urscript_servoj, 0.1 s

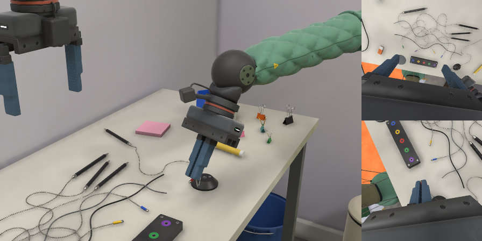R joints 124 67 -121 134 -74 53 -14, 579 -229 74, 14 49 -86, 96 -26 0, 3. L joints 115 31 -91 101 113 -96 72, 709 -5 278, 0 1 -100, 0 -100 -1, 110. Torso joints 461. Camera 242 400 482, 47 -80 -39, -86 -51 0
servoj([2.1666, 1.1627, -2.1160, 2.3394, -1.2998, 0.9218, -0.2481]) # right
rq_move(247) # right
servoj([2.0078, 0.5379, -1.5920, 1.7707, 1.9728, -1.6680, 1.2566]) # left
rq_move(0) # left
set_torso([0.461])

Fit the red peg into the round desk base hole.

servoj([2.2450, 1.1087, -2.1218, 2.2997, -1.2514, 1.0919, -0.2402]) # right
rq_move(255) # right
servoj([2.0072, 0.5378, -1.5925, 1.7715, 1.9719, -1.6669, 1.2571]) # left
set_torso([0.462])
